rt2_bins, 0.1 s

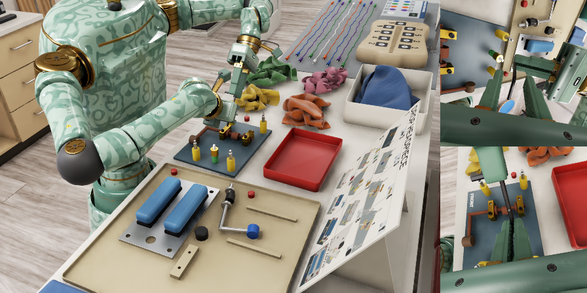R 447 -26 156, 0 74 -67, 100 0 0, 4. L 445 32 205, -2 -66 -75, 1 -75 66, 30. Base. Camera 881 -894 737, -39 72 -57, 90 44 -6

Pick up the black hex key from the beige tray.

0 128 128 128 128 128 128 255 128 124 123 128 128 128 185 128 128 128
